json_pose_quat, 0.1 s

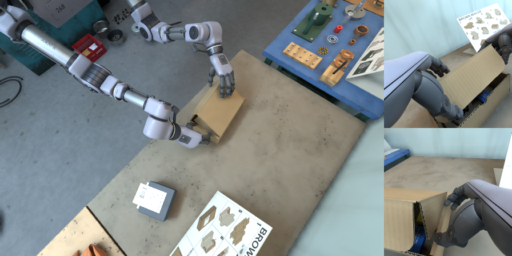R 718 -77 87, -1 63 -78, 100 -6 -7, 60, tips 15 9 124, 24 84 125, 5 84 125, -11 40 66, -27 38 59. L 676 104 142, 18 -40 -90, -90 31 -31, 80, tips 15 -4 126, 25 -96 126, 5 -101 126, -16 -104 122, -38 -93 108. Base. Camera 866 -289 802, -24 26 -93, 81 58 -5
{"right": {"position": [0.718, -0.077, 0.087], "rotation": [0.249, -0.696, -0.637, -0.219], "gripper": 0.060, "thumb": [0.015, 0.009, 0.124], "index": [0.024, 0.084, 0.125], "middle": [0.005, 0.084, 0.125], "ring": [-0.011, 0.040, 0.066], "little": [-0.027, 0.038, 0.059]}, "left": {"position": [0.676, 0.104, 0.142], "rotation": [0.040, 0.545, -0.808, 0.221], "gripper": 0.080, "thumb": [0.015, -0.004, 0.126], "index": [0.025, -0.096, 0.126], "middle": [0.005, -0.101, 0.126], "ring": [-0.016, -0.104, 0.122], "little": [-0.038, -0.093, 0.108]}, "base": [0.000, 0.000, 0.000]}

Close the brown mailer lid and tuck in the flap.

{"right": {"position": [0.717, -0.076, 0.084], "rotation": [0.248, -0.696, -0.637, -0.219], "gripper": 0.057, "thumb": [0.013, 0.012, 0.124], "index": [0.024, 0.084, 0.126], "middle": [0.005, 0.083, 0.125]}, "left": {"position": [0.679, 0.102, 0.141], "rotation": [0.004, 0.534, -0.809, 0.246], "gripper": 0.077, "thumb": [0.015, -0.006, 0.126], "index": [0.025, -0.094, 0.126], "little": [-0.038, -0.094, 0.108]}}
